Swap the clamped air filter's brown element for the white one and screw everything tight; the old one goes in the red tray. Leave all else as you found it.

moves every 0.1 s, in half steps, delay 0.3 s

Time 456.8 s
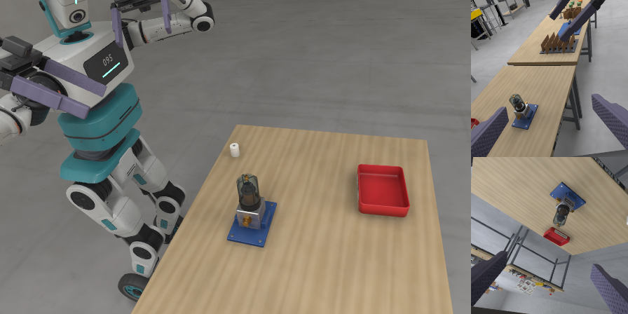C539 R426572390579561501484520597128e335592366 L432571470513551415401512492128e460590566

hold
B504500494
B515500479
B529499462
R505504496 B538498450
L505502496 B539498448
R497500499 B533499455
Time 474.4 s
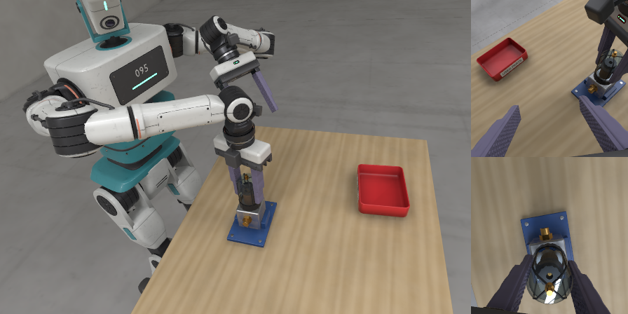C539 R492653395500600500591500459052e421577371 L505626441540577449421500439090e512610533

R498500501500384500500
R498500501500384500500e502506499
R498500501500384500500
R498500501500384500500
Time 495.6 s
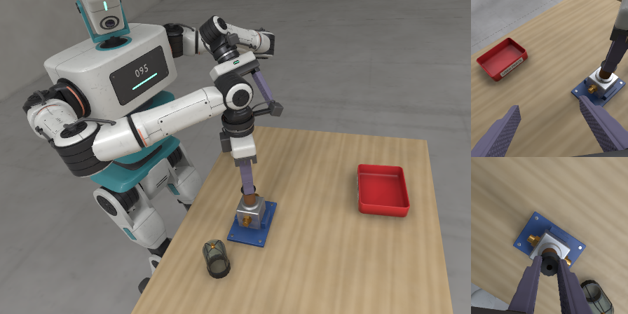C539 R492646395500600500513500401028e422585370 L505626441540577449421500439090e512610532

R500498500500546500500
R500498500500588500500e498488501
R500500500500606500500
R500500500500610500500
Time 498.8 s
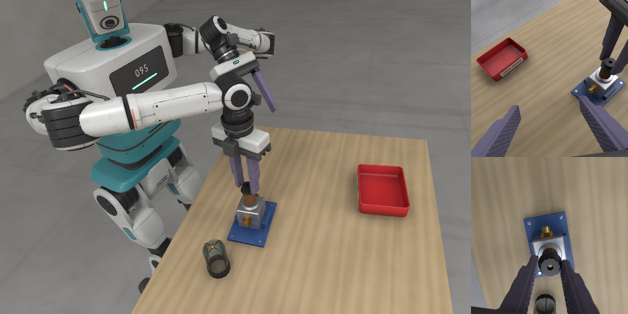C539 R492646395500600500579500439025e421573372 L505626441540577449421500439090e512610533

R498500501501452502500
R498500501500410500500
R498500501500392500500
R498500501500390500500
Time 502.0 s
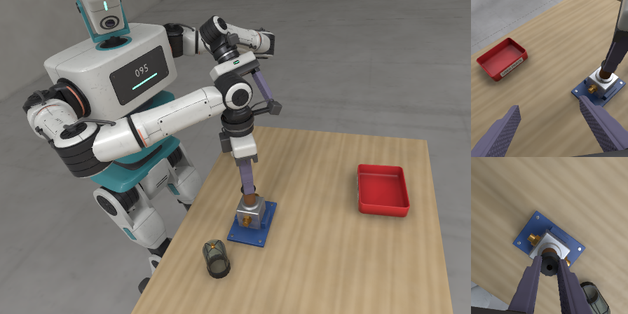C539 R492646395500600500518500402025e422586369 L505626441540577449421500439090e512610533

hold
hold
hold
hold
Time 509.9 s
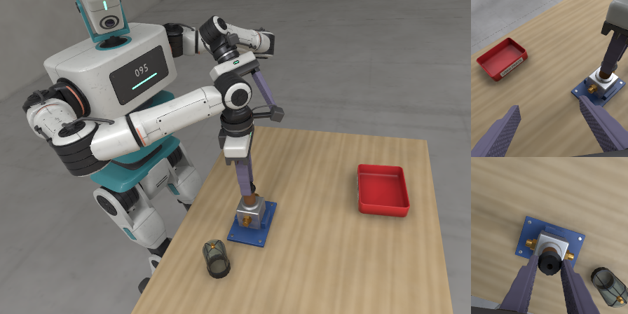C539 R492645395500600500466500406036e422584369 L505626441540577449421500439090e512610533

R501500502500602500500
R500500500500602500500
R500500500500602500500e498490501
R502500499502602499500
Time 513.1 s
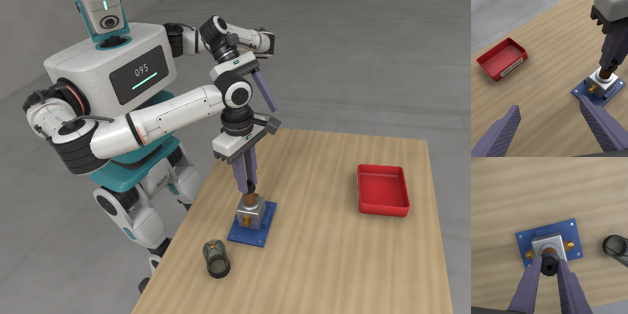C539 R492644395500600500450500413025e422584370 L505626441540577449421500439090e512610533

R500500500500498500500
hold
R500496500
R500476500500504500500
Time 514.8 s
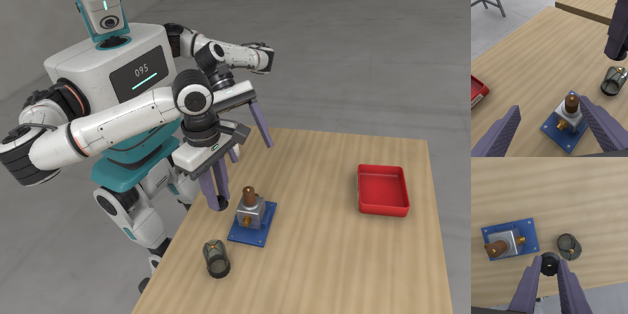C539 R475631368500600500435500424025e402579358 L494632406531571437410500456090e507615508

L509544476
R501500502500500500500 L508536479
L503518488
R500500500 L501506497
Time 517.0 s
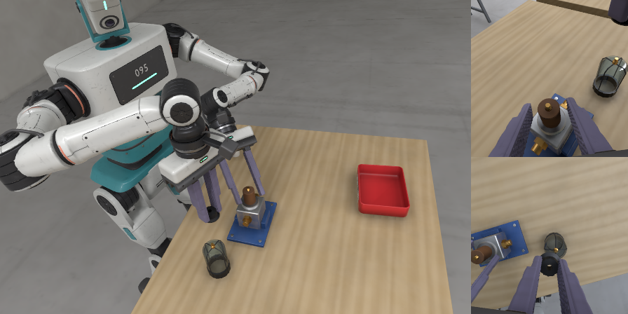C539 R473631364500600500431500428025e400579357 L493654393528570434408500461031e502625505

L500500500500500500495
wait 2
L500474500
L500446500
L500428500
L500420500
L503420501
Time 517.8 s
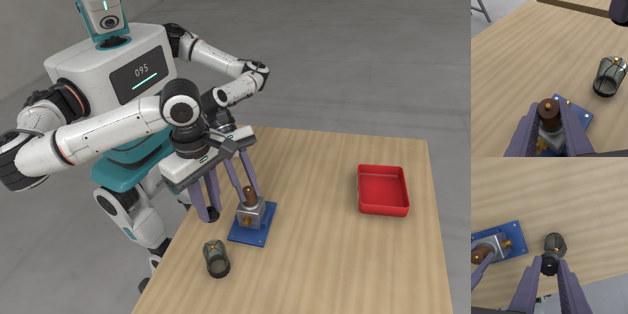C539 R473631364500600500431500428025e400579357 L494650393528569434408500461029e503622504

L512426501
L544454507500490500500
L577486512500482500500
L599510516499478498500
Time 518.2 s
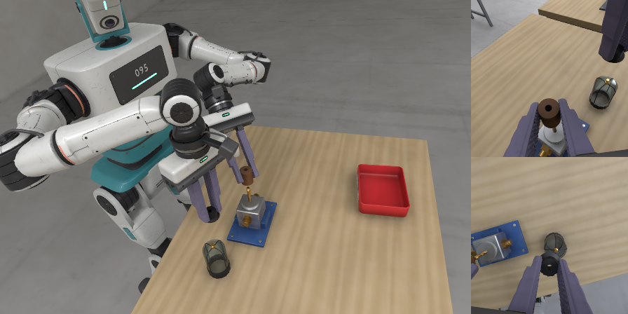C539 R473631364500600500431500428025e400579357 L494632393528570434408500461029e505613501

L604522518499476498500
L605526519500476500500
L605526519500478500500
L605526519499478498500
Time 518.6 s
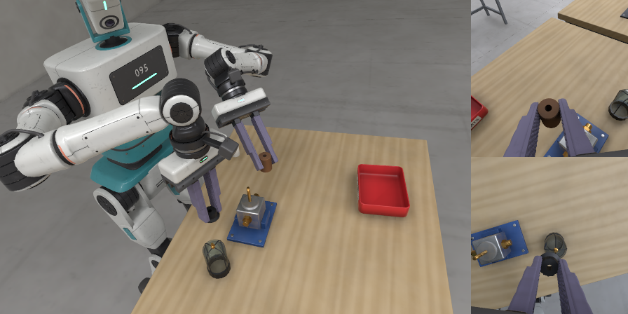C539 R473631364500600500431500428025e400579357 L512630396537570438414500449029e507612505

L605524519499476498500
L605526519500476500500
L605526519500478500500
L604526518499478498500
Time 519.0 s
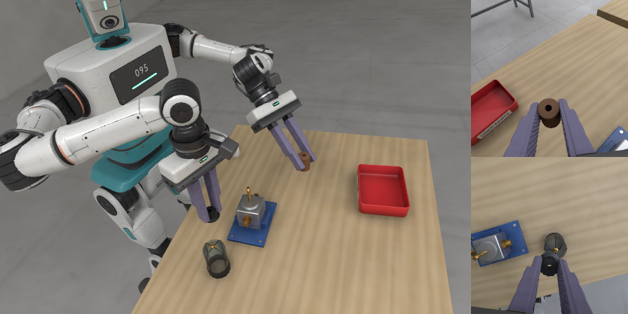C539 R473631364500600500431500428025e400579357 L535636400547570446424500435029e507613508

L602524518499476498500
L602524518499476498500
L599526517499478498500
L591542517499480498500
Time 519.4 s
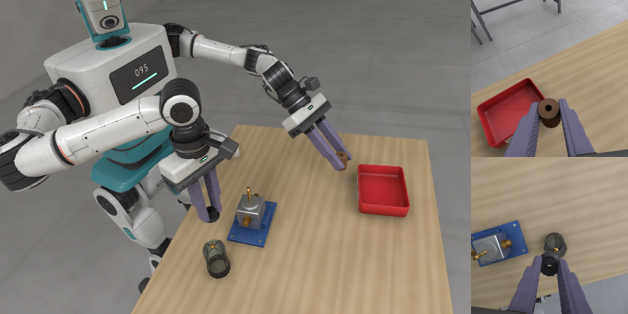C539 R473631364500600500431500428025e400579357 L559642404556570455437500422029e507613506

L572558514499482498500
L540560506
L513550501
L502528499
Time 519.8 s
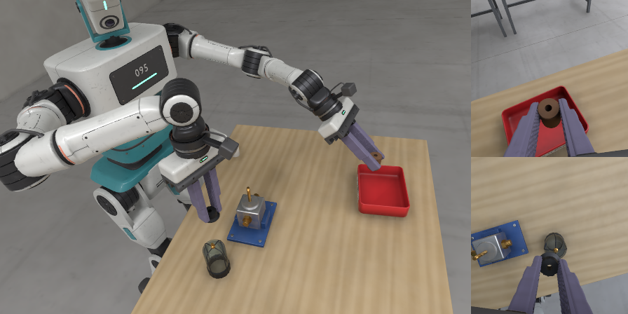C539 R473631364500600500431500428025e400579357 L580651409562570465451500413029e504612498

hold
hold
hold
hold
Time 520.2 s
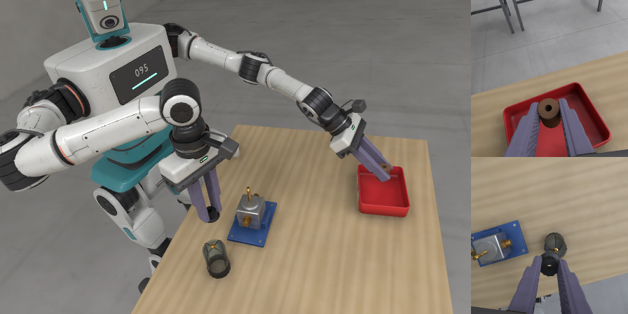C539 R473631364500600500431500428025e400579357 L584659409564569466453500412029e503615497

L502524499
L503548501
L503558501
L503552503
L503538501
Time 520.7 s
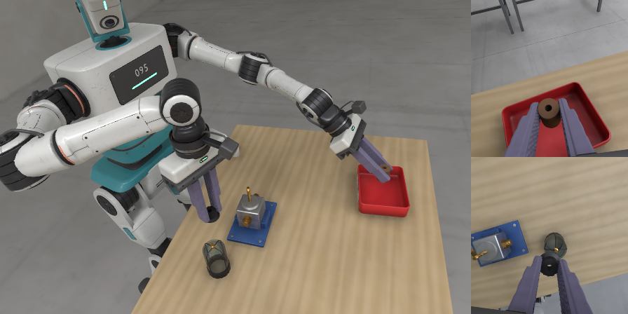C539 R473631364500600500431500428025e400579357 L584663409563570466453500412029e502617496

L500524500500500500521
hold
L500502500
hold
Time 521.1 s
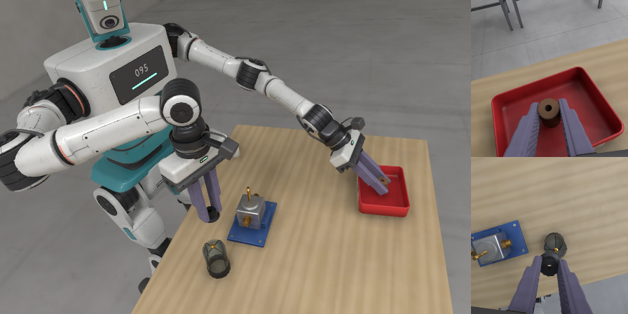C539 R473631364500600500431500428025e400579357 L584673410564569466453500412029e500620495

hold
hold
hold
hold
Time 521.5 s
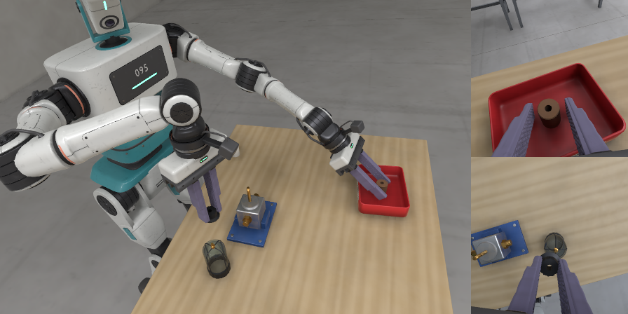C539 R473631364500600500431500428025e400579357 L584674410564569466453500412050e500620495

L500474500
L500444500500502500500e518474516
L499422498501512502500
L493416499503524501522
L475432509503532501500
L452456521503534501500
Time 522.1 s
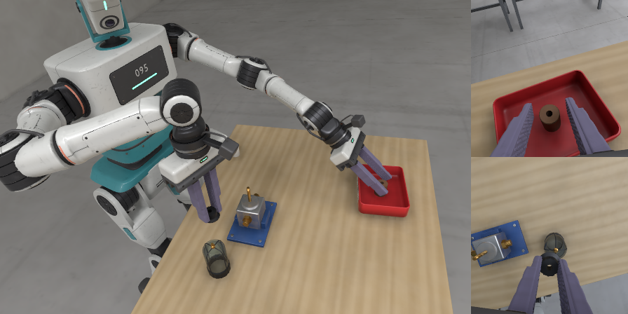C539 R473631364500600500431500428025e400580357 L584666409563569465451500413050e503615498

L432480534503536501500
L418498543503536503500
L411508546503536503500
L409508547503538503500
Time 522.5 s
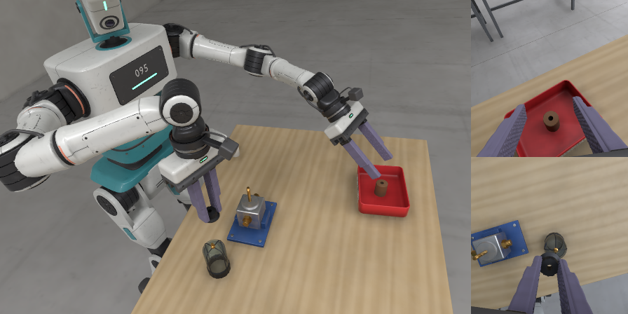C539 R473631364500600500431500428025e400580357 L577652412553570453432502427072e509614515

L410508548503538503500
L410506548503536503500
L409506547503536503500
L409506547503536503500
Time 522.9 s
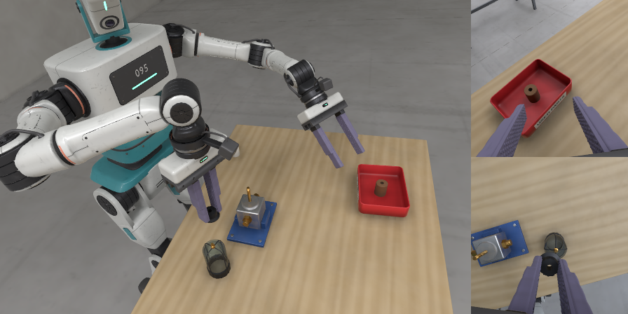C539 R473631364500600500431500428025e400580357 L557653423537572442414503449072e510617535

L408508549505536502500
L409508551505538502500
L409506551503538503500
L408506549503536503500
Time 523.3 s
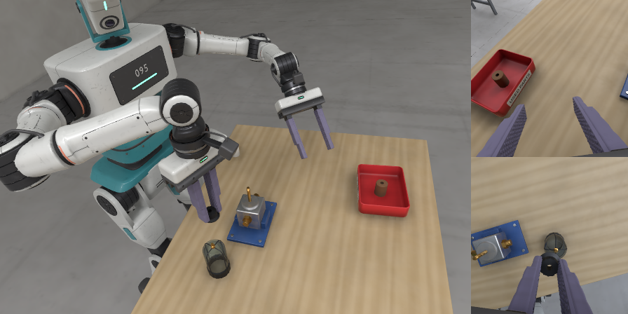C539 R473631364500600500431500428025e400580357 L537654434520574436404504474072e507617551

L409506551503536503500
L409506551504538505500
L411504552503538503500
L410506553505536502500e482482539
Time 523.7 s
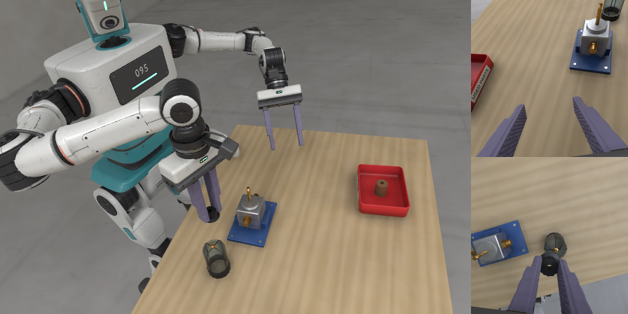C539 R473631364500600500431500428025e400580357 L517655445502576435400504502072e503615564

L410506553505536502500
L411506552503536503500
L419510549503536503500
L429516542503532503532
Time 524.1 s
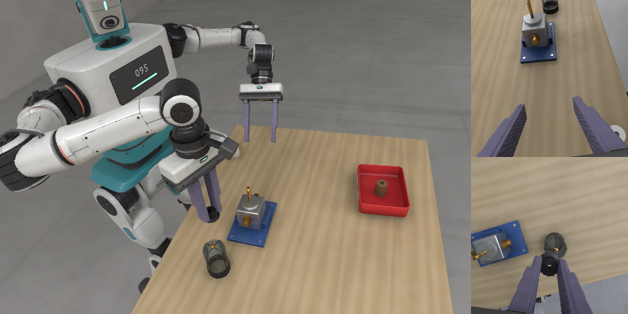C539 R473631364500600500431500428025e400579357 L497656457483578440405502530072e498612573

L453528527503520503500
L478536514
L493526505
hold
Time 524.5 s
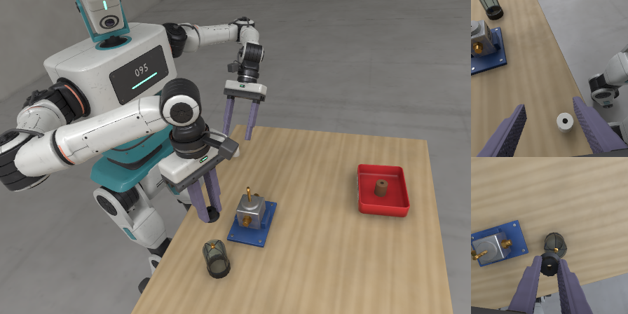C539 R473631364500600500431500428025e400579357 L480658467468579447415501552072e495611577

L500500500500500500500
L500500500
hold
hold
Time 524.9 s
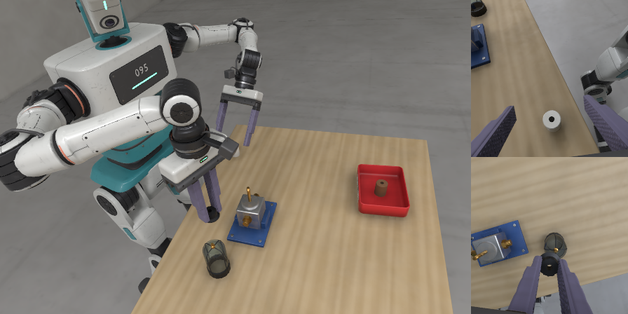C539 R473631364500600500431500428025e400579357 L478663468467579448416500554104e494611578

L500520500500500500460
L501540502500500500460
L503546501500500500460
L501544502
L501536502500500500460
L500524500500500500475
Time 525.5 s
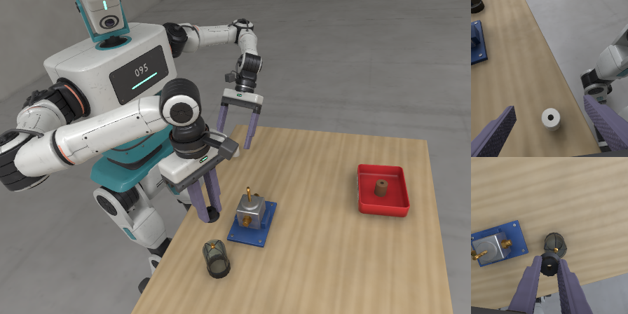C539 R473631364500600500431500428025e400579357 L478669468467579448416500554104e494614578

L500512500
hold
hold
L500498500500500500469
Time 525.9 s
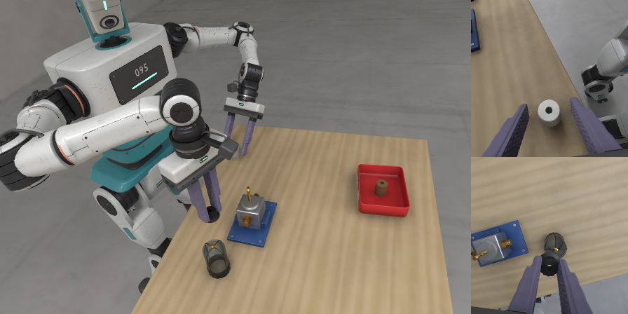C539 R473631364500600500431500428025e400579357 L478675468466579448416500554064e493615578

hold
hold
hold
hold
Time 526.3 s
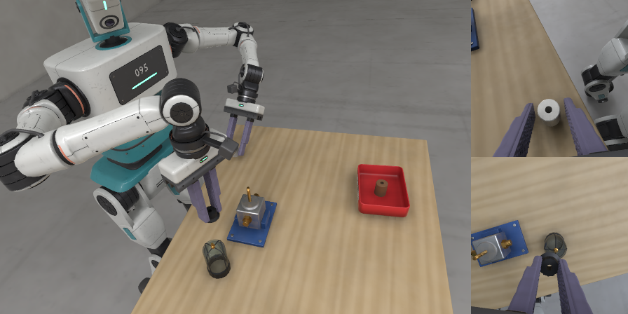C539 R473631364500600500431500428025e400579357 L478675468467579448416500554029e493615578

L500500500500500500496
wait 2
L502472499500494500500
L502440499500488500500
L502414499500486500500
L504400494500484500500
L508396483500480500500
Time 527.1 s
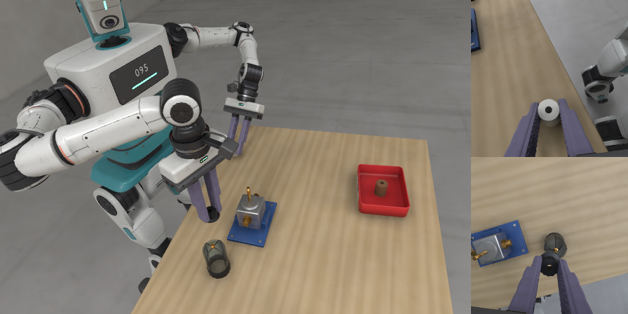C539 R473631364500600500431500428025e400579357 L479671468468579447414500551028e493613579

L513400470500478500500e525480478
L522416446498476501500e541492445
L532438425499476503500e552504416
L539464411501478502500e553508402
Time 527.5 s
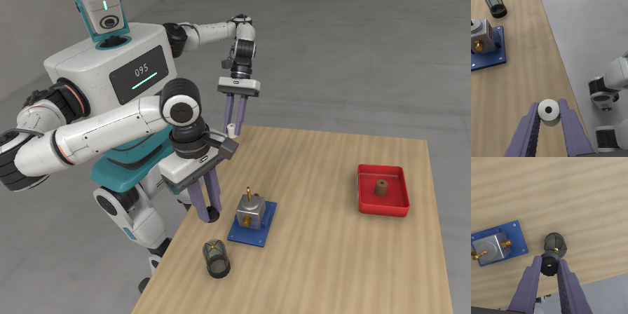C539 R473631364500600500431500428025e400580357 L480649466477579443408500538028e496607577

L542482403500478500500
L543492398499478498500
L543498398497480499500
L543500400497482499500
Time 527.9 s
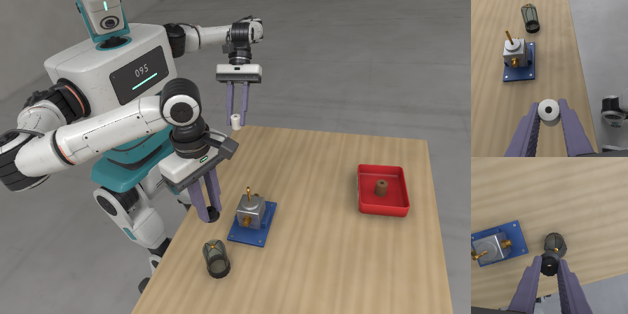C539 R473631364500600500431500428025e400580357 L488637449486579441402499522028e507608556

L545500399499480498500
L545500399499480498500
L543500400499480498500
L545500399497480497500
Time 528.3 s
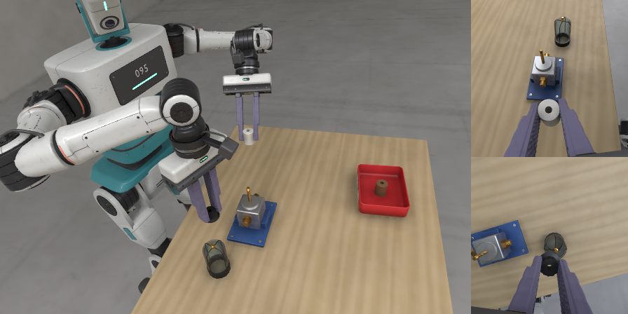C539 R473631364500600500431500428025e400580357 L497636426495579439400499507028e512608534

L545500399497480497500
L543500400499480498500
L532500405499478498500
L491496440497474499500
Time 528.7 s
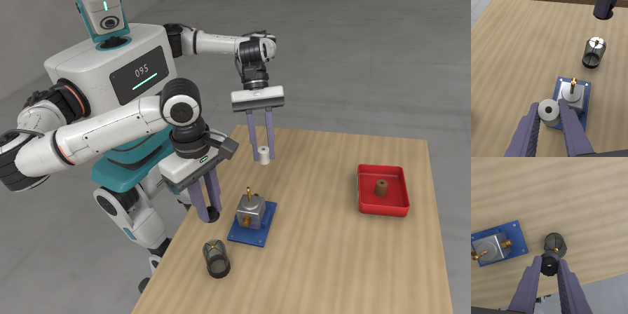C539 R473631364500600500431500428025e400580357 L507636404505579439400499492028e510606513

L448494481497472499500
L428496514499476498500
L427500532500482500500
L447510528501488502500
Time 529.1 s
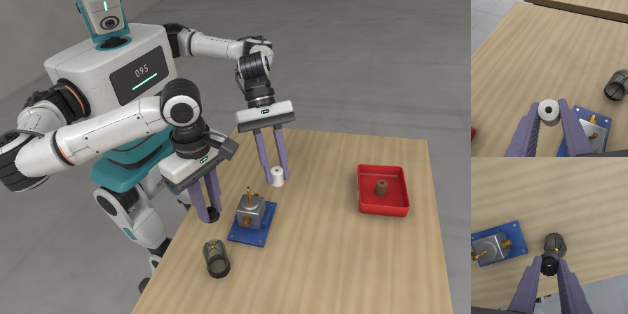C539 R473631364500600500431500428025e400580357 L508635387516579441403500474028e506603498

L469520518501494502500
L484526509501498502500
L497528503
L500518500
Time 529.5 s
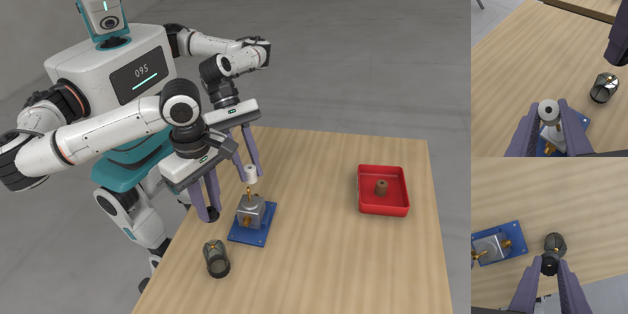C539 R473631364500600500431500428025e400580357 L494636392524579443407500462028e506604498

hold
hold
L500500500
L500502500
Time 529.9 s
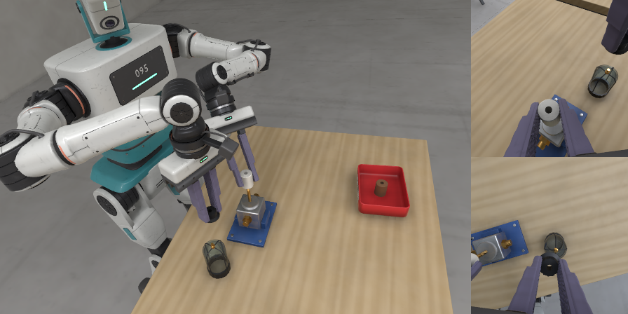C539 R473631364500600500431500428025e400580357 L493640393523579443408500462028e506606499

L501506497
L501510497
L500510500
L500510500
L500508500
L500504500
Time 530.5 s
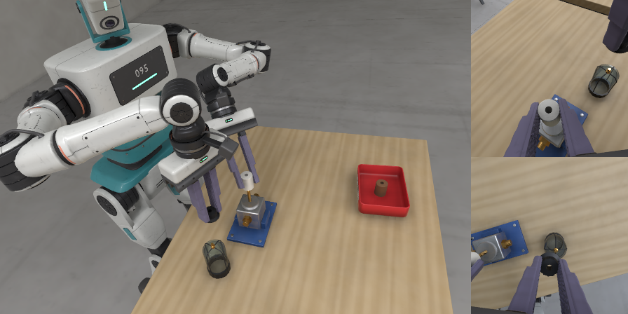C539 R473631364500600500431500428025e400580357 L493642393523579443408500462028e505607499

hold
hold
L500518500
L500534500
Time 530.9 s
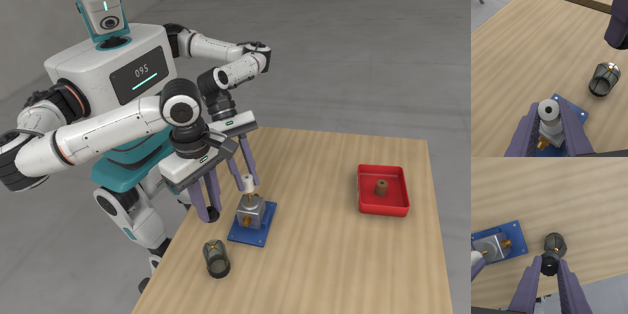C539 R473631364500600500431500428025e400580357 L493643393523579443408500462028e505607499

L500540500
L501538502
L501530502
L500522500500500500530
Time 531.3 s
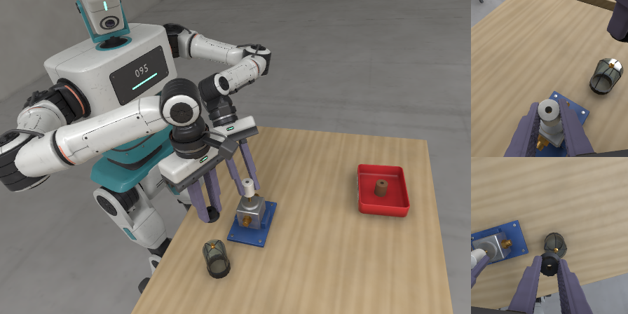C539 R473631364500600500431500428025e400580357 L493649393523579443408500462028e505611500

hold
L500502500
hold
hold
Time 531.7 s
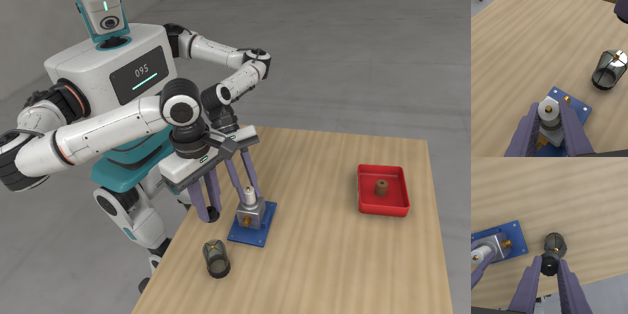C539 R473631364500600500431500428025e400580357 L493654393523579443408500462028e505613500

hold
hold
hold
L497478503
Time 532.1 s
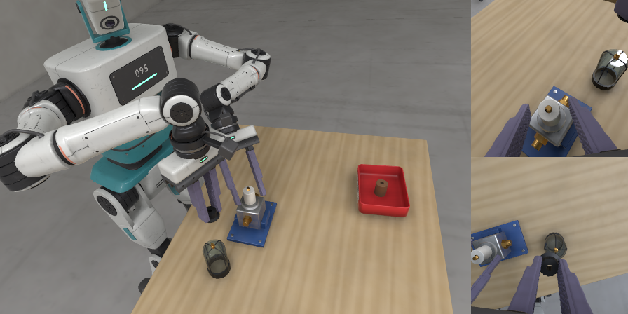C539 R473631364500600500431500428025e400580357 L493654393523579443408500462058e505613500

L497452508
L498430514
R502500504500498500500 L497418523500498500500
R513502520500482500500 L501424543500494500500
R525502542500464500500 L510440563500490500500
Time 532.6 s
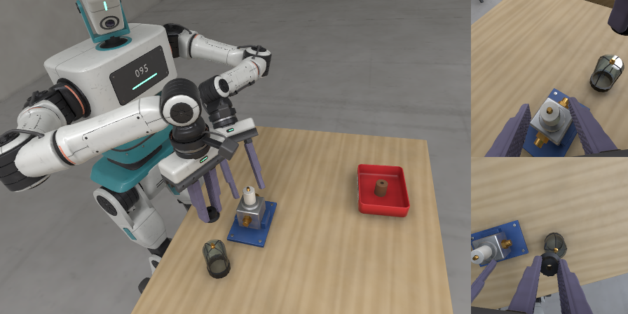C539 R473631364500600500431500428025e400580357 L493645395523579443408500462058e506609501

R538504562500448500500 L520462581499488498500
R547506578500436500500 L522480591499486498500
R550506583500430500500 L523488592500484500500e517492573
R549506581499430498500 L525488592500484500500e514488577
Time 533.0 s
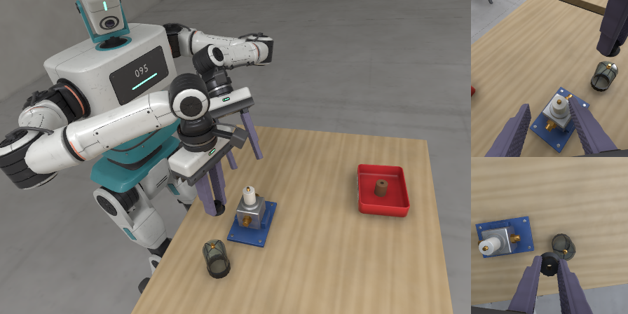C539 R478632372500600500452500412025e406580360 L495631408528578444410500456058e510603509

R542512571501436497500 L522488591499486498500e510492578
R534516557502446499500 L523490586500486500500e505500570
R522522536500466500500 L518490566500488500500e502496558
R511530519 L512494547500492500500e499496542
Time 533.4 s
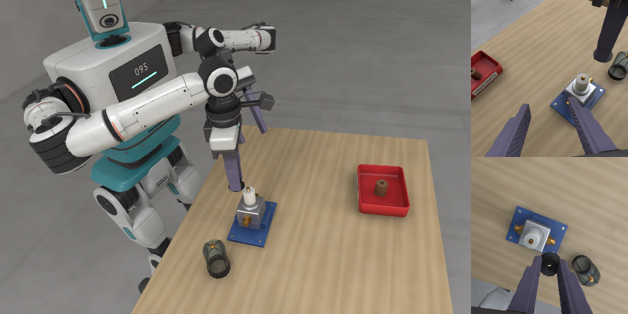C539 R489634390500600500502500400025e418580368 L500628429535577446416500446058e513601526

R503532507502498499500 L506498524
R501530502
R501518497
hold
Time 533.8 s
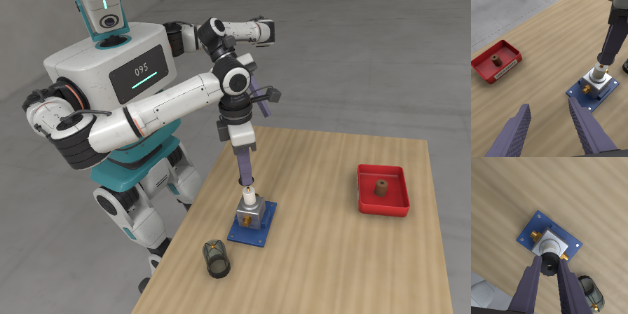C539 R492640396500600500518500402025e422583370 L503626440538576448419500441058e513601536

R500498500
hold
hold
hold
R500506500
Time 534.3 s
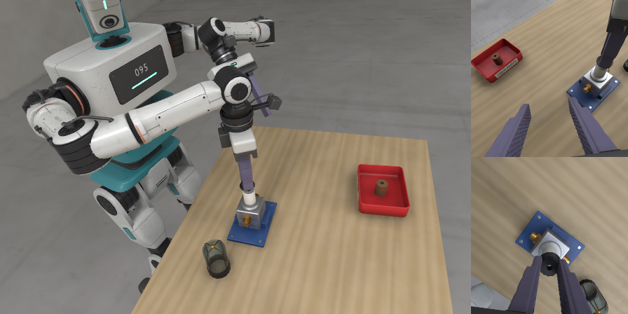C539 R492642395500600501518501402025e422584370 L503626440538577448419500441058e513601536

R502512499
R502516499
R500514500500502500500
R500510500498516501500
R500504500498536501500
